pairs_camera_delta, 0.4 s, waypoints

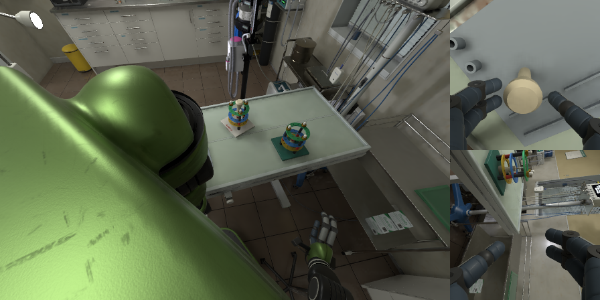R 341 251 571, 46 -64 62, 8 -67 -74, 49, tips 0 -34 145, 12 33 146, -12 33 146. L -269 -8 852, 0 57 82, 35 -77 53, 56, tips 0 37 146, 12 -36 147, -12 -36 146. Base. Head 52 57. Camera 812, 0 -55 -83

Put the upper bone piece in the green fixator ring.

R: position x=+1 y=+0 z=+1 thumb thumb_x=+0 thumb_y=+0 thumb_z=+0 index index_x=+0 index_y=-1 index_z=+0 middle middle_x=+0 middle_y=-1 middle_z=+0 | L: position x=+0 y=+0 z=+0 rotation rx=+0.6 ry=-0.7 rz=-0.1 grip=-15 thumb thumb_x=+0 thumb_y=-8 thumb_z=+0 index index_x=+0 index_y=+8 index_z=+0 middle middle_x=+0 middle_y=+8 middle_z=+0 | base forward=+0 left=+0 turn_left=+0.0
